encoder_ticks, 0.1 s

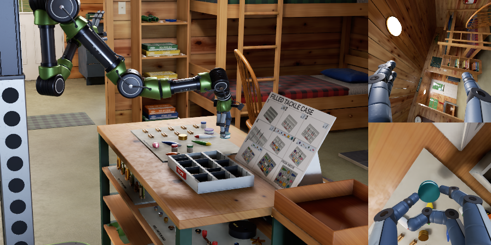R joints 14 34 64 33 -77 120, 698 -319 81, -1 -3 -100, -72 -69 3, 14, tips 0 -29 145, 12 27 147, -12 -22 97. L joints 48 -6 143 0 -70 0, 411 587 432, 64 71 29, 19 22 -96, 126, tips 0 75 145, 12 -74 147, -12 -74 147. Torso joints 685. Base. Camera -250 -2331 718, 35 90 -26, 93 -36 1
2208,2433,2779,2418,1174,3417,14,0,-29,145,12,27,147,-12,-22,97,2599,1976,3681,2053,1251,2044,126,0,75,145,12,-74,147,-12,-74,147,685,0,0,2048

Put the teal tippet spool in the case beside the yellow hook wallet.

2297,2388,2870,2441,1084,3371,0,0,-25,144,12,22,146,-12,-22,97,2599,1976,3680,2053,1251,2044,126,0,75,145,12,-74,147,-12,-74,147,685,0,0,2048
